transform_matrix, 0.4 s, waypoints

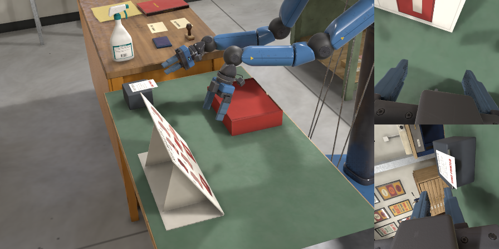R 721 -428 137, 95 -5 -29, -29 3 -96, 26. L 718 -18 127, 44 4 -90, -3 -100 -6, 94. Base. Camera 1460 1325 1094, -35 -75 -55, -89 46 -6
right matrix: -0.056 -0.293 0.954 0.721 -0.998 0.034 -0.049 -0.428 -0.018 -0.955 -0.294 0.137; gripper: 0.026
left matrix: 0.899 -0.032 0.437 0.718 -0.055 -0.998 0.039 -0.018 0.435 -0.060 -0.899 0.127; gripper: 0.094
base: 0.000 0.000 0.000

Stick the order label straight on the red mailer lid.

right matrix: -0.056 -0.293 0.954 0.720 -0.998 0.034 -0.048 -0.428 -0.018 -0.955 -0.295 0.090
left matrix: 0.899 -0.033 0.437 0.719 -0.055 -0.998 0.039 -0.019 0.435 -0.059 -0.899 0.080
